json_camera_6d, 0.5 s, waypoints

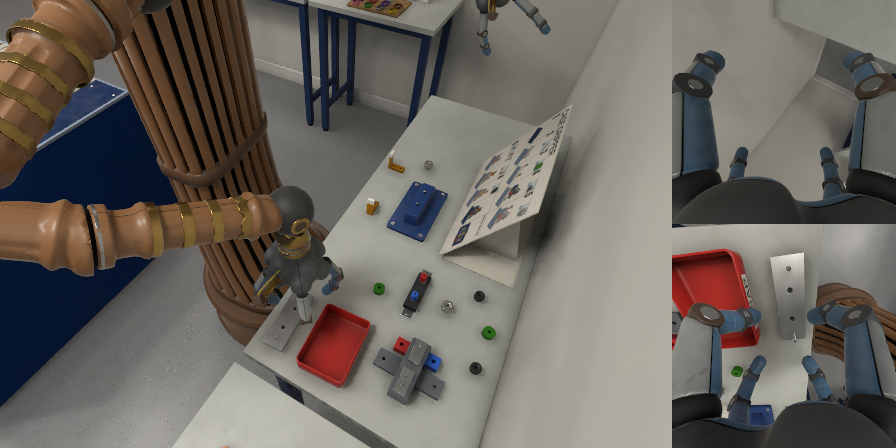R -78 154 859, -1 62 78, -21 -76 61, 94, tips 0 -57 179, 57 0 179, 0 57 179, -56 0 179. L 508 -587 1102, 68 28 68, -61 72 33, 195, tips 0 110 179, 110 0 179, 0 -110 179, -110 0 179. Base. Camera 845, 0 -63 -78
{"right": {"position": [-0.078, 0.154, 0.859], "rotation": [-0.977, 0.164, -0.138, -0.214, -0.765, 0.608], "gripper": 0.094, "thumb": [0.000, -0.057, 0.179], "index": [0.057, 0.000, 0.179], "middle": [0.000, 0.057, 0.179], "ring": [-0.056, 0.000, 0.179]}, "left": {"position": [0.508, -0.587, 1.102], "rotation": [0.395, 0.638, -0.661, -0.614, 0.718, 0.327], "gripper": 0.195, "thumb": [0.000, 0.110, 0.179], "index": [0.110, 0.000, 0.179], "middle": [0.000, -0.110, 0.179], "ring": [-0.110, 0.000, 0.179]}, "base": [0.000, 0.000, 0.000]}

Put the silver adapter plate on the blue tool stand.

{"right": {"position": [-0.107, 0.190, 0.858], "rotation": [-0.941, 0.264, -0.213, -0.339, -0.729, 0.594], "gripper": 0.094, "thumb": [0.000, -0.056, 0.179], "index": [0.057, 0.000, 0.179], "middle": [0.000, 0.057, 0.179], "ring": [-0.057, 0.000, 0.179]}, "left": {"position": [0.508, -0.587, 1.102], "rotation": [0.396, 0.638, -0.660, -0.615, 0.718, 0.326], "gripper": 0.195, "thumb": [0.000, 0.110, 0.179], "index": [0.110, 0.000, 0.179], "middle": [0.000, -0.110, 0.179], "ring": [-0.110, 0.000, 0.179]}, "base": [0.000, 0.000, 0.000]}
